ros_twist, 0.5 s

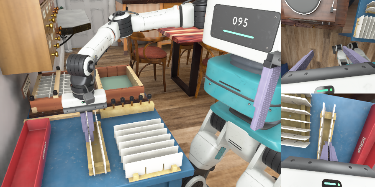R 537 -198 781, 0 0 -100, 97 -23 0, 3. L 330 290 1029, 0 0 -100, 0 -100 0, 128. Base. Camera 676 406 1263, -43 -77 -47, -87 49 0

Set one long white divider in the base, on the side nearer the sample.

right_twist: {linear: {x: -0.021, y: -0.031, z: 0.153}, angular: {x: 0.00, y: 0.00, z: 0.00}}
right_gripper: {position: 0.000}
left_twist: {linear: {x: 0.000, y: 0.000, z: 0.000}, angular: {x: 0.00, y: 0.00, z: 0.00}}
left_gripper: {position: 0.128}
cmd_vel: {linear: {x: 0.000, y: 0.000}, angular: {z: 0.000}}
